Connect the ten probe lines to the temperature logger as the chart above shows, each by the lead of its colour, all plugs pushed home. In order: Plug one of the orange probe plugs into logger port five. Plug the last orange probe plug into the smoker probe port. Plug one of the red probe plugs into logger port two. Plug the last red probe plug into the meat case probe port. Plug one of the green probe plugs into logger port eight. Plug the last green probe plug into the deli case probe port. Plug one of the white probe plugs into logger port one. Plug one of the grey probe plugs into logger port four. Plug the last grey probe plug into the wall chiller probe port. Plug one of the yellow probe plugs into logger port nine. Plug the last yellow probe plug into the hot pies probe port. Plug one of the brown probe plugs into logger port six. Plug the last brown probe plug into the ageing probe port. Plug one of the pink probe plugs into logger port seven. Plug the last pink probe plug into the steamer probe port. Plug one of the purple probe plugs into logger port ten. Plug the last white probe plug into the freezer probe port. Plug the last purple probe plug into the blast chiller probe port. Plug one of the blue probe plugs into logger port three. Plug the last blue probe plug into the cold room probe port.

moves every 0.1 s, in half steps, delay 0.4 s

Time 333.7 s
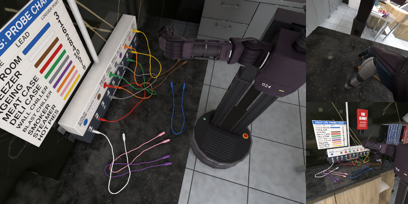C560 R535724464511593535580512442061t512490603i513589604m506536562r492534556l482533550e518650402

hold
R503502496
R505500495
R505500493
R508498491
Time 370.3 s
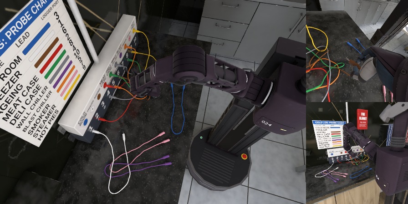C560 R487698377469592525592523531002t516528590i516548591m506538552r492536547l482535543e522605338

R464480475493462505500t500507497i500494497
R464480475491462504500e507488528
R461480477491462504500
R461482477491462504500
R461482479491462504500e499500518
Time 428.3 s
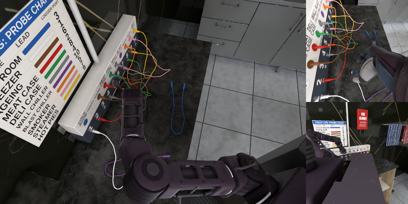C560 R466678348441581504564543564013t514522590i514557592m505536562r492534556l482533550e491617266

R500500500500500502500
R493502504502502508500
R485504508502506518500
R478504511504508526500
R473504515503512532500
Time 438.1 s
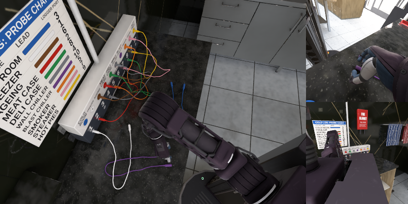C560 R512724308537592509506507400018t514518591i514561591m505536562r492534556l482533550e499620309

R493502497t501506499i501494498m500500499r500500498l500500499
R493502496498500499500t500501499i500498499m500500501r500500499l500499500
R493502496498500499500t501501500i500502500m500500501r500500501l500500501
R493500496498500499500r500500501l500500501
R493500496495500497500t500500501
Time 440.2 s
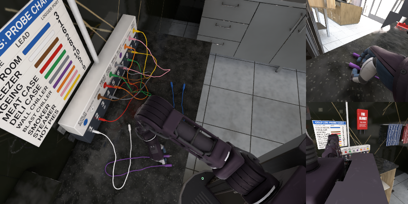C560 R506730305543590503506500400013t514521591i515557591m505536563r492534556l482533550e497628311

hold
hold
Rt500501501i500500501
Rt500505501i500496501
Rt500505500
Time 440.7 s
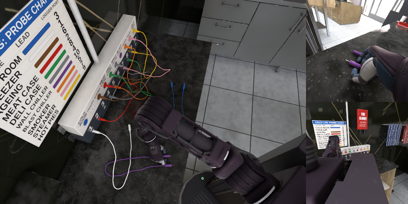C560 R506732305543590503506500400012t515522590i515557591m505536563r492534556l482533550e497630312

Ri500495500
Ri500495500
hold
Rt499498500i500500501
Rt500508497i501492496m500500498r500500498l500500498
Rt501516491i503485490m500500497l501500498
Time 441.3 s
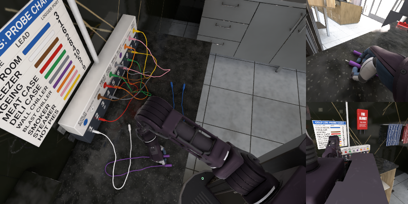C560 R506732305543590503506500400006t515526590i515553591m505536563r492534556l482533550e497630312

Rt502521488i504481487r500500497l501500498
Rt502517491i503485490m500500497l501500498
Rt502515492i503485491r500500498
Rt502516491i503484490m500500497r500500498l500500498
Rm500500497r500500498l500500498
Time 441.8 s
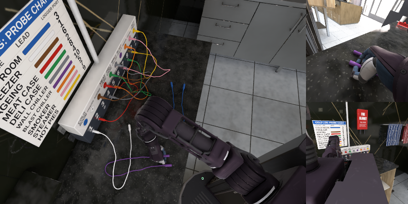C560 R506732305543590503506500400001t515529589i516548590m505536561r492534554l482533549e497631312

Rt501515492i503485491r500500498
Rt502513493i503486492m500500497r500500498l500501498
R501496498t501512494i502488493r500500498
R501478498r500501498l500501498e506482501
R501458498t501509495i502490494m500501499e508466492
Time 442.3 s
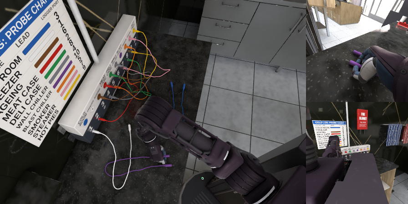C560 R506732305543590503506500400000t515530589i516548590m505536557r492534551l482533546e497631312

R502440500t501505497i500494496m500501499r500501499l500501499
R502432500t501504498i500495498
R501436498i501495498r500501499
R501450498t500507497i501494497
R502472500t501508496i502492495
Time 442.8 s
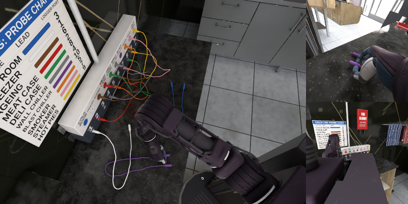C560 R506728305542591502506500400000t515529590i516548591m505537554r492534548l482534543e498627312

Rt501504498i501495497r499501499
Rt501504498
hold
hold
hold
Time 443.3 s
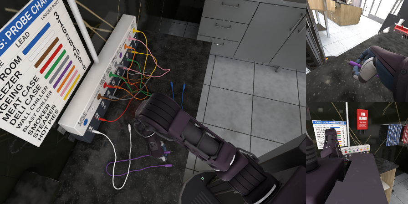C560 R506715305542591503506500400001t515529589i516548591m505537553r492535547l482535543e500616306

hold
B497499501
B491496503
B484493506
B477490508
B471488510
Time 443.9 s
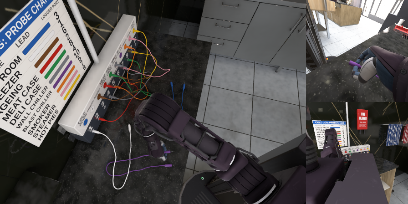C560 R506715305543590503506500400002t515528589i516548591m505537553r491536547l482535543e500616306

B466485512
B461483514
B455480516
B451479518
B447476520
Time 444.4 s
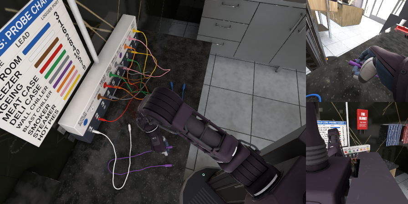C560 R509715312543590504508500400002t515528589i516548591m505537553r491536547l482535543e503616312

B442474521
B438473522
B436472523
B433470524
B431469525
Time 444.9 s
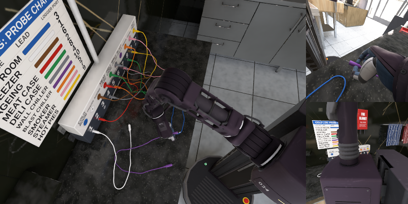C560 R517715329542590506514500401002t515528589i516548591m505537553r491536547l482535543e511616329

B430469525
B429468526
B430469525
B431469525
B430469525
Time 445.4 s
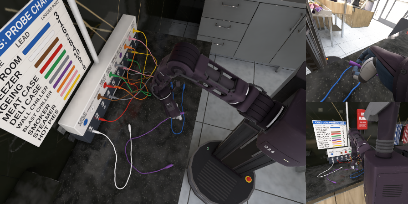C560 R527715355542590510522500402002t515528589i516548591m505537553r491536547l482535543e520616355

B433470524
B434471523
B437472523
B441474522
B444475520
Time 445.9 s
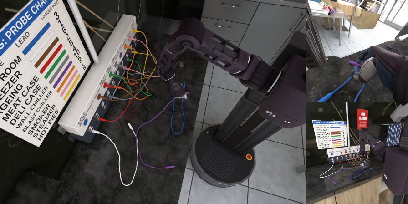C560 R534715384540590513531500405002t515528589i516548591m505537553r491536547l482535543e528616383

B449478518
B454480516
B458482515
B465484513
B470487511
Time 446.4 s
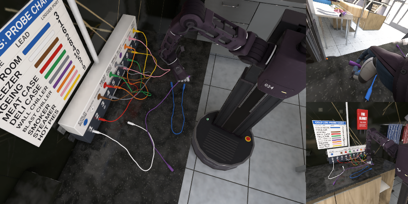C560 R539715410539590516539500408002t515528589i516548591m505537553r491536547l482535543e533616408

B476490509
R501500494 B482492507
Rt501506498i501494498 B488495504
hold
hold
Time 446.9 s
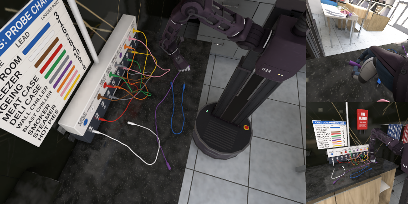C560 R541715427538591518543500410002t515528589i516548591m505537553r491536547l482535543e534616425

hold
hold
hold
hold
hold
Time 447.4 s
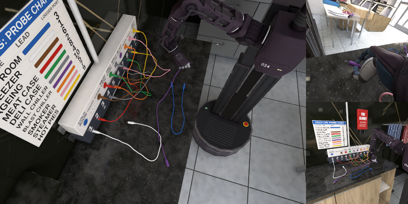C560 R541715431538590519544500410002t515528590i516548592m505537553r491536547l482535543e535616429

hold
R489498518500494500500
R475496538502486500500
R475496542502476502500
R480498533504466503500
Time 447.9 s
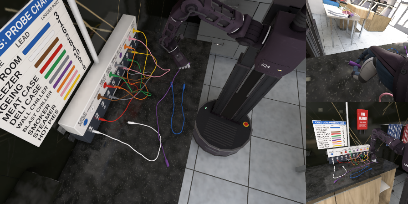C560 R541715431538590519544500410002t515528590i516548592m505537553r491536547l482535543e535616429

R485498526504462503500
R485496526504460503500
R483496526503460505500
R483498528503460505500
R483498526503460505500
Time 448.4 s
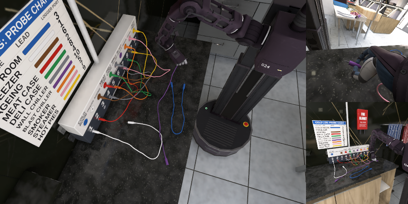C560 R536714439534591525557501418002t515528590i516548592m505537553r491536547l482535543e534618429

R485496526501460504500e499500492
R485496526501460504500e501498494
R485496528501460504500
R485496528501460504500
R485496526501460504500
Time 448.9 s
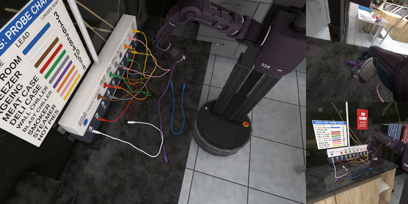C560 R531714446520591537582505443002t515528590i516548592m505537553r491536547l482535543e533619424

R484498524501460504500
R484498524501460504500
R480496521501460504500
R481496517501460504500
R479498515499460506500
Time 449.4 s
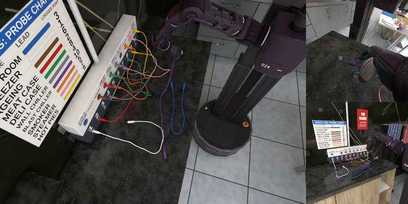C560 R526713453503591542596509475002t515528590i516548592m505537553r491536547l482535543e534617421

R478498512499460506500
R476500512499460504500e503496496
R474500510499460504500
R472500509497460504500
R470500507499460504500
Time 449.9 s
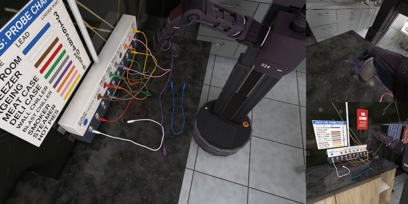C560 R520713458485591539599512510002t515528590i516548592m505537553r491536547l482535543e535616417

R470502507499460504500
R471502505497460504500
R470502507497462504500
R470502509497460504500t502505499i501494496
R472504511497460504500
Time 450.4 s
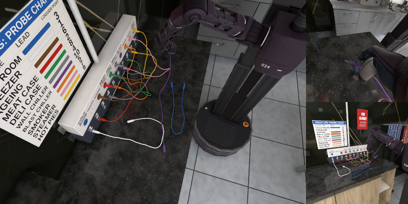C560 R512713461470590530589516543002t515528590i516548592m505537553r491536547l482535543e536615416

R472504511495460503500
R471502513495460503500
R471502513495460503500t500506497
R471502513497460504500
R467504515497462504500
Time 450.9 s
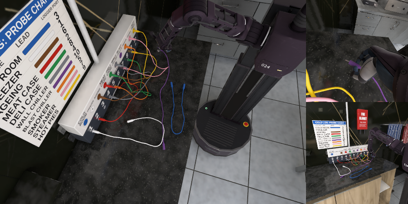C560 R504714462459590515568519571002t517528590i516547591m505537553r491536547l482535543e535615415

R450508520498468502500
R433512525498478500500
R431512535498488500500
R444510543t500508497i500493496
R468506547t501509496i501492495
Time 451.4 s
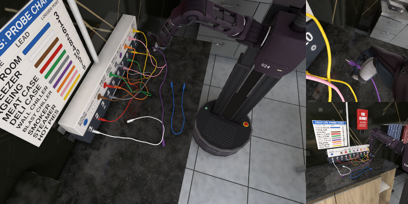C560 R495715465455589497540523589002t517528590i516547591m505537553r491536547l482535543e535617418

R488502545t501511495i502491494
R502500527t501509496i502492495
Rt500505498i499494497
R502498498i498493496
Ri499494497
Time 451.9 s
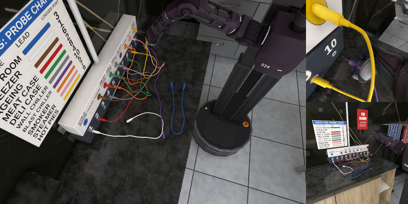C560 R481719475457590490530524592002t517528590i516547591m505537553r491536547l482535543e532623435

Rt501506497
hold
hold
hold
R493498495500496502500
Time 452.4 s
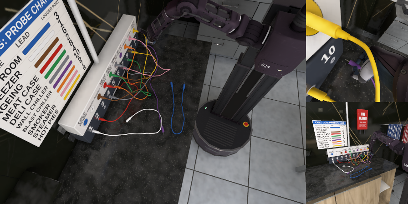C560 R480719478456590491530524592002t516528590i516547591m505537553r491536547l482535543e533624438

R481496493500494502500
R475496490502492500500
R475496490502492500500
R487498494500494500500
hold
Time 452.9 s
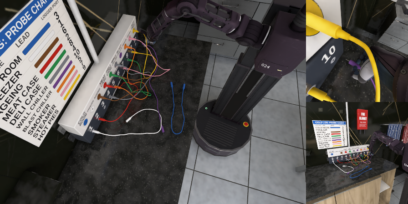C560 R480718478456589490529524593002t517528590i515547591m505537553r491536547l482535543e533624438

hold
R502498498
hold
Rt499506498
hold
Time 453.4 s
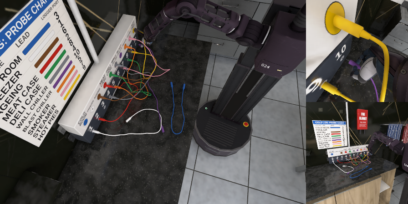C560 R475718476457589488524524594002t517528590i515547591m505537553r491536547l482535543e532625439

hold
R500500498499494496500
R496500497499490494500
R494500501
R493500503
R494500501
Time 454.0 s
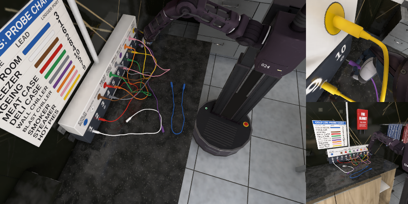C560 R475718476456589488524524594002t516528591i515547591m505537553r491536547l482535543e532625439

R494500501
R492498501
R494498501
hold
Rt500507497
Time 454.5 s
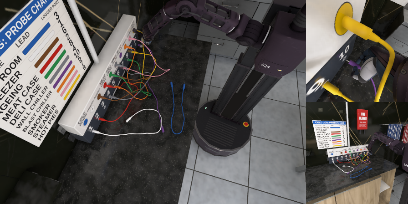C560 R474719477460590486521524595002t516528591i515547591m505537553r491536547l482535543e532627442

Rt501509496i502492496
Rt501510495i502491495
Rt501511494i502490494
Rt501512493i501488492
Rt501513493i502487491
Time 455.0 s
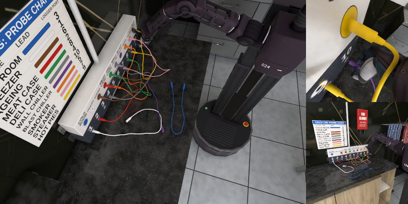C560 R472718477459590486521524595002t515528591i515547591m505537553r491536547l482535543e532628443

hold
hold
Rt501509496i502490494
R500498498
R496498497501504508500t501508496i502491495
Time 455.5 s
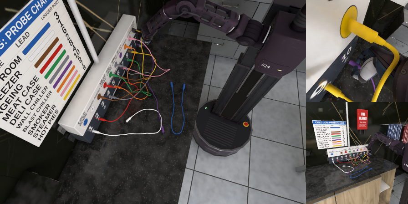C560 R472718477459590486521524595001t516529590i516548591m505537553r491536547l482535543e532628443

R492498499503510517500t501511495i502489493
R490498496506512523500t501513493i502487491
R489498496506512521500t501515492i502485490
R488500498505512517500t503516491i504484489
R488498500504512513500t503518489i504482487
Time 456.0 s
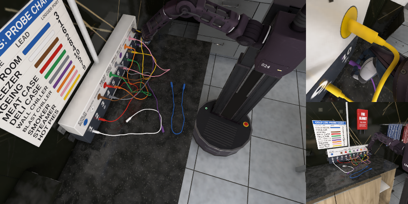C560 R472718477458590486521524595001t516529590i516548591m505537553r491536547l482535543e532628442

R486498500501510508500t504519489i505481486
R482498499499508504500
R480498501500504500500
R480498501
hold
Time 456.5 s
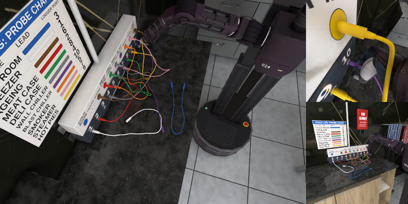C560 R470718478443582496528524593001t514529590i515548591m505537553r491536547l482535543e529630432

R488498498t504519488
hold
hold
hold
R494498497t502510495i502489494
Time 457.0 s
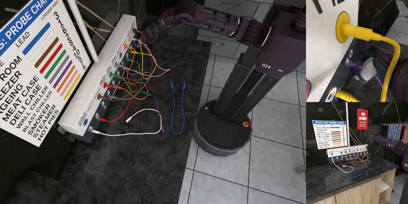C560 R468718478442582498531524592000t513530589i515548591m505537553r491536547l482535543e529632433

R497500495t501500500i500499500
R499500496t500498500i499502500
R501500494t500495501i498503499
Rt500492500i498508499m500499502r500500501l500500501
R507496495t501493501i499508499m500500505r500498505l501498503
R519484497t501497501m500500505r500499504l501498504
R533472496i500501501m500500505r501498504l500499502
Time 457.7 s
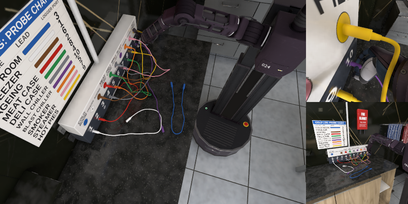C560 R468718478442582498531524592002t513529589i516550592m505537553r491536547l482535543e529631432

R559466488m500500505r500499504l500500501
R581468479i500499500r500500504l500500501
R598474472t501500500m500500502
R603480467l500500501
R603488465r500500501l500500501
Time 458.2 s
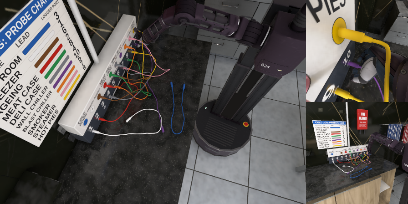C560 R471716477442582497531525592013t514522591i514558591m505537558r492534551l482533546e530627430

R603490465l500500501
R597494468l500500501
R586494470l501500501
R571496476l501500501
R556496481
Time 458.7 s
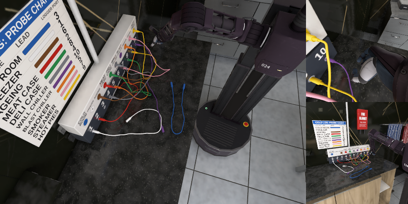C560 R494710471442581498530525592013t514522591i514557591m505537562r492534555l482533548e534620408

R532498489l500500501
R513498496500500500500
hold
R502500500
hold
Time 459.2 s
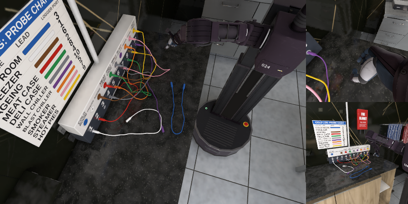C560 R514708464442581498531524592013t514522591i514557591m505537562r492534556l482533549e538624393

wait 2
R502474498
R502450498
R502440500
R504448501
R502468500
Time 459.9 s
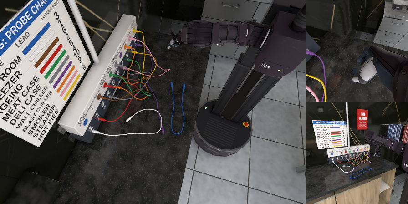C560 R515708464442581498531524592013t514522591i514557591m505537562r492534556l482533550e538624392

hold
hold
hold
hold
B502500500
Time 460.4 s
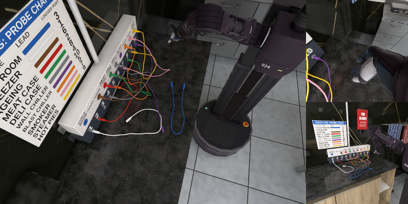C560 R515697464442581497531525592013t514522591i514557591m505537562r492534556l482533550e544611395

B509502500
B519504500
B530506500
B540507500
B549509500
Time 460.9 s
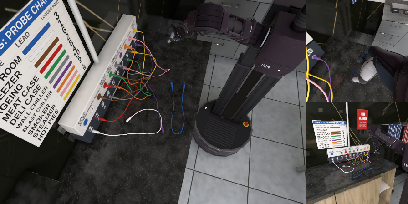C560 R515697464442581498531525592013t514522591i514557591m505537562r492534556l482533550e544611394

B555511500
B562512500
B565513500
B569513500
B569513500
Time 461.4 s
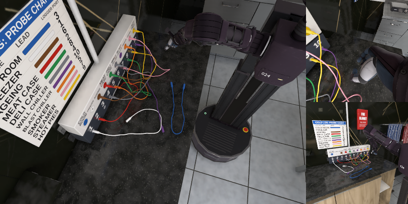C560 R510697448442581498531525592013t514522591i514557591m505537562r492534556l482533550e540611378

B571513500
B568513501
R502498498 B564512501
B559512500
B552510500
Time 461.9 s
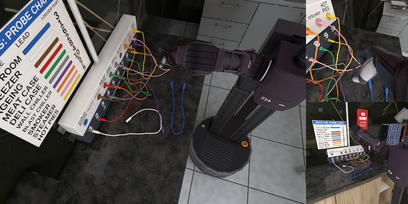C560 R501697415442581498531525592013t514522591i514557591m505537562r492534556l482533550e530611346

B544509500
B535507500
B525505500
B515502500
hold
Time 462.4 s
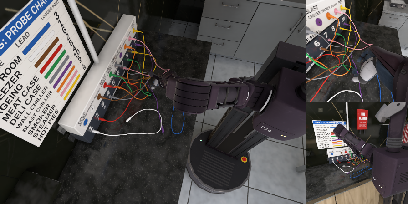C560 R491697383442581498531524592013t514522591i514557591m505537562r492534556l482533550e521610314

hold
hold
hold
hold
hold
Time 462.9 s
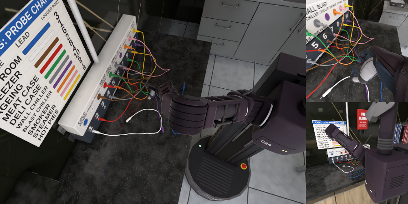C560 R488697372442581498531524592013t514522591i514557591m505537562r492534556l482533550e517610303

hold
hold
hold
hold
R476486496500496500500
